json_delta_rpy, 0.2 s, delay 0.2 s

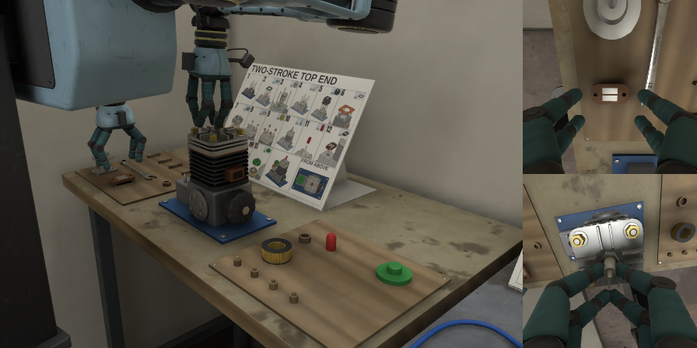R 350 52 205, -9 3 -100, -35 -94 1, 6, tips 18 -11 130, 19 11 131, -19 4 130, -19 -4 130. L 359 360 63, 0 0 -100, 98 -21 0, 64, tips 18 40 131, 19 -40 131, -19 -40 131, -19 40 131. Base. Camera -278 -561 412, 74 57 -34, 61 -79 0

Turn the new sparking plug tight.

{"right": {"position": {"x": 6.3, "y": 3.6, "z": -0.1}, "rotation": {"roll": 0.1, "pitch": 0.1, "yaw": -22.2}, "grip": 0.00}, "left": {"position": {"x": 0.0, "y": 0.3, "z": -0.1}}}
